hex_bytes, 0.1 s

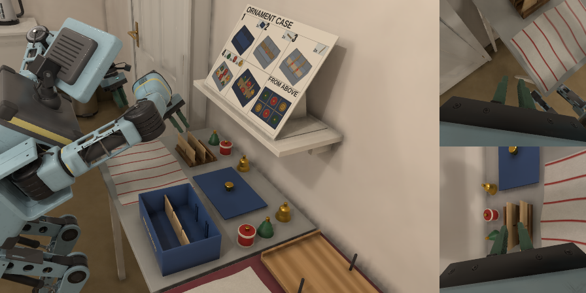R -97 661 1210, 57 82 -8, -68 42 -61, 22. L -367 656 1381, 38 91 -17, -36 -3 -93, 22. Base. Camera 1587, 3 52 85, 100 -7 0

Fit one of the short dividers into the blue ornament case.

7E17EA82684481A8A6CD9800800800800800800CDC800800800
